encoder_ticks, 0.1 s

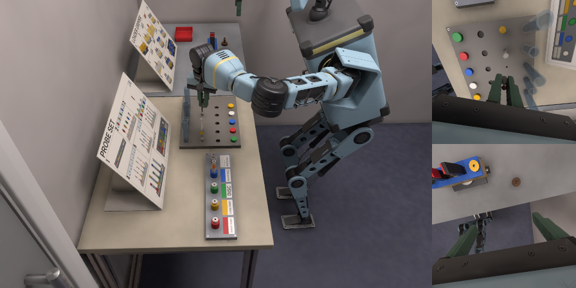R joints 23 110 20 113 115 -96 28, 380 -441 218, 0 0 -100, 0 -100 0, 110. L joints 130 36 -97 91 -80 90 -55, 548 189 116, 1 0 -100, 94 -33 1, 11. Torso joints 404. Base. Camera 516 1237 935, -1 -71 -70, -100 2 0
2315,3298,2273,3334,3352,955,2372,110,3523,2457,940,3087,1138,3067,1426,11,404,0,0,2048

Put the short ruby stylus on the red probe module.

2310,3297,2271,3336,3349,959,2373,110,3532,2518,920,3107,1136,3064,1667,0,406,0,0,2048
